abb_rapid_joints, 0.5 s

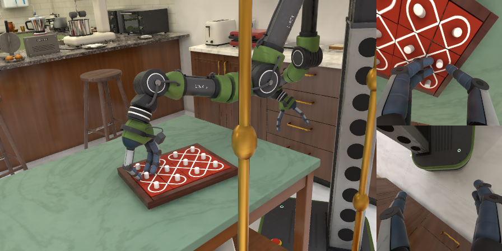R joints 48 -7 68 -32 -111 -56, 128 -356 611, -29 33 -90, 96 9 -28, 126, tips 0 -75 146, 12 74 147, -12 74 147. L joints 46 21 82 -16 -70 -154, 457 647 852, -1 -5 -100, 33 94 -5, 23, tips 0 21 144, 12 -20 146, -12 -19 146. Torso joints 628. Base. Camera 49 1359 1293, 33 -87 -36, -94 -33 -7
T_ROB_R: MoveAbsJ [48.4,-7.1,67.7,-32.2,-111.0,-56.0], vmax, fine, tool0;
T_ROB_R: g_MoveTo 126.1;
T_ROB_R: Set_thumb [0.0,-74.8,145.6];
T_ROB_R: Set_index [11.5,73.6,146.7];
T_ROB_R: Set_middle [-11.5,73.6,146.7];
T_ROB_L: MoveAbsJ [46.1,21.4,82.4,-15.5,-69.8,-154.3], vmax, fine, tool0;
T_ROB_L: g_MoveTo 23.1;
T_ROB_L: Set_thumb [0.0,21.1,144.4];
T_ROB_L: Set_index [11.5,-19.5,146.5];
T_ROB_L: Set_middle [-11.5,-18.5,145.9];
Set_torso [627.6];
Set_base [0.0,0.0,0.0];

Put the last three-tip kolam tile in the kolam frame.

T_ROB_R: MoveAbsJ [48.5,-7.2,67.7,-32.2,-111.0,-56.1], vmax, fine, tool0;
T_ROB_L: MoveAbsJ [47.1,21.5,89.9,-15.2,-77.5,-155.9], vmax, fine, tool0;
T_ROB_L: g_MoveTo 26.3;
T_ROB_L: Set_thumb [0.0,22.3,146.0];
T_ROB_L: Set_index [11.5,-19.6,146.4];
T_ROB_L: Set_middle [-11.5,-19.7,146.5];
Set_base [0.1,0.0,0.0];
